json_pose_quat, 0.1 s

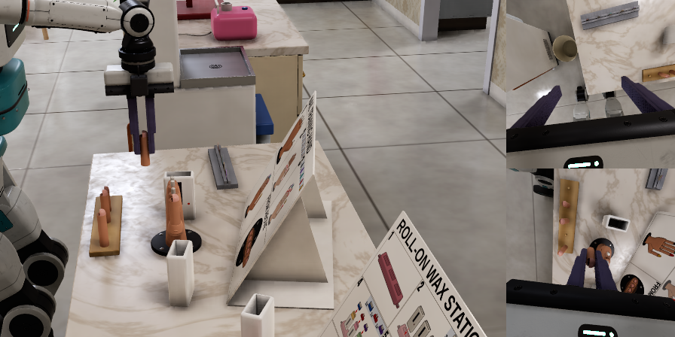R 455 -413 201, 0 1 -100, 100 4 0, 17. L 440 -4 276, 0 0 -100, 0 -100 0, 128. Base. Camera 559 -1841 802, 7 91 -42, 100 -8 -1
{"right": {"position": [0.455, -0.413, 0.201], "rotation": [0.004, -0.692, -0.722, -0.002], "gripper": 0.017}, "left": {"position": [0.440, -0.004, 0.276], "rotation": [0.000, 1.000, 0.001, 0.000], "gripper": 0.128}, "base": [0.000, 0.000, 0.000]}

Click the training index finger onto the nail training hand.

{"right": {"position": [0.485, -0.455, 0.204], "rotation": [-0.002, -0.692, -0.722, 0.000], "gripper": 0.000}}
